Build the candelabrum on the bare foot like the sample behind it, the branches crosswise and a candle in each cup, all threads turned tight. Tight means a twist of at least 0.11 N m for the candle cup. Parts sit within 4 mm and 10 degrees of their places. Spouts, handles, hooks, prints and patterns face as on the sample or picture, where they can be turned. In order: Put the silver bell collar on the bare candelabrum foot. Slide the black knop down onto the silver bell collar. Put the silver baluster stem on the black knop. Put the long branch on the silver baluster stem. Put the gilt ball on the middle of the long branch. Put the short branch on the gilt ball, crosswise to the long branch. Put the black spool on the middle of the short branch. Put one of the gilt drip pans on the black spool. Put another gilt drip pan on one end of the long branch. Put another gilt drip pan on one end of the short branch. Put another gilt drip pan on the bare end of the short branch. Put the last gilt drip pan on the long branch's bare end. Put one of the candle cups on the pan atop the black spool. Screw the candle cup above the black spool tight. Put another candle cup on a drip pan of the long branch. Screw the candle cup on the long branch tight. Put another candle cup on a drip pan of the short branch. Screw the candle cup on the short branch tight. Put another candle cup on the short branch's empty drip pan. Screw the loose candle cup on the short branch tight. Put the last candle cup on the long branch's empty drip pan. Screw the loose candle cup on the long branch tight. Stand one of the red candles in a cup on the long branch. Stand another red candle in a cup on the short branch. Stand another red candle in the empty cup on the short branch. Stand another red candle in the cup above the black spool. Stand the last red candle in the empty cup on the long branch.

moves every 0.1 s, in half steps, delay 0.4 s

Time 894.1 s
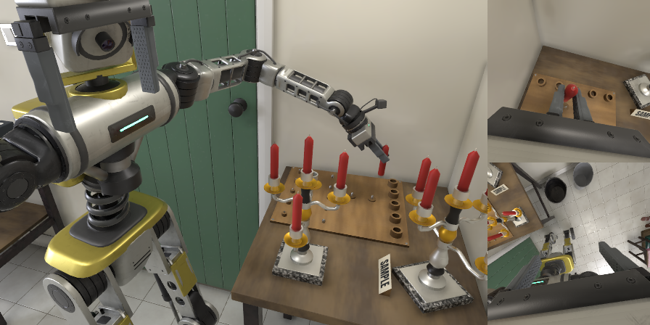C530 R464533338501600500455500411110e404506309 L597627471564573477467500406017e501568517

L406446417500558500500
L403452419500556500500
L403458426498550501500
L409466432498544501500
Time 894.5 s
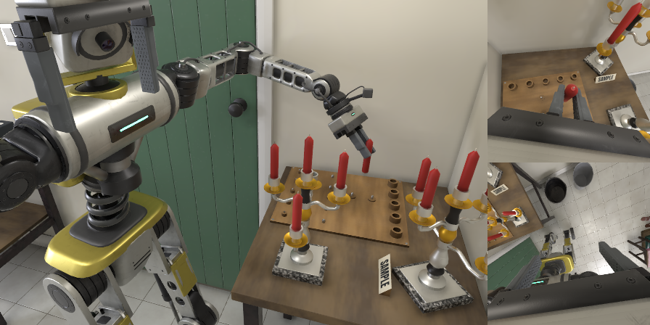C530 R464533338501600500455500411110e404506309 L578614454549573453431501428017e493563522

L426478449498534501500
L446488465499524503500
L464494480500514500500
L477496489500508500500
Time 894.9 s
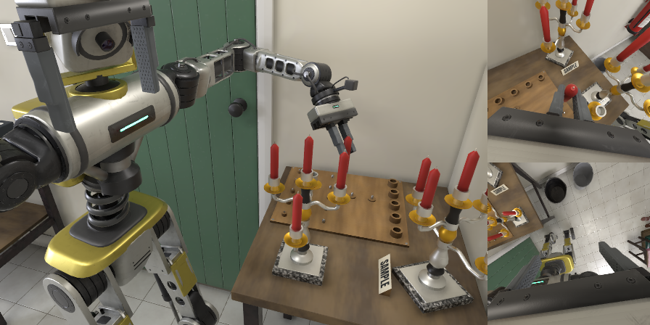C530 R464533338501600500455500411110e404506309 L557604437528573438408501460017e491562522

hold
L497500499
hold
hold
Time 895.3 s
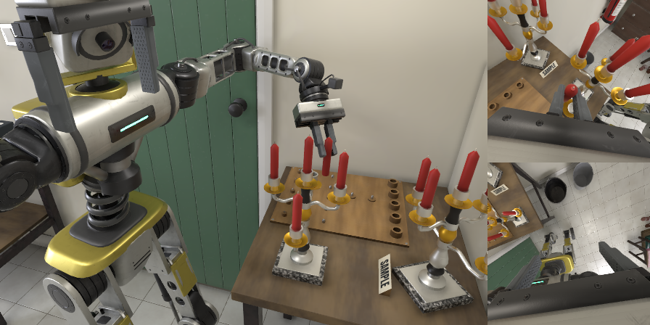C530 R464533338501600500455500411110e404506309 L545600429515573433402500478017e492562522

hold
L490502506
L479504515
L476506517e473498514
L481508514
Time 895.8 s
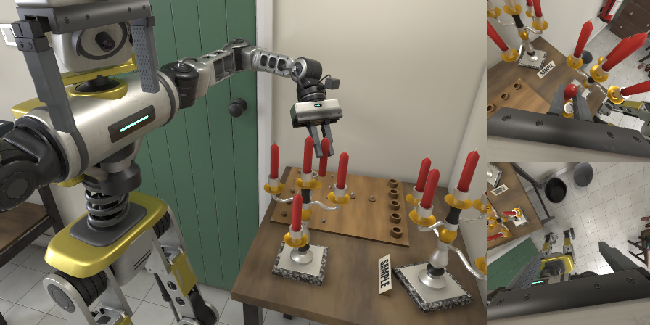C530 R464533338501600500455500411110e404506309 L543600428514573433402500479017e492562522

L488514507
L495522503
L497532499
L497542499
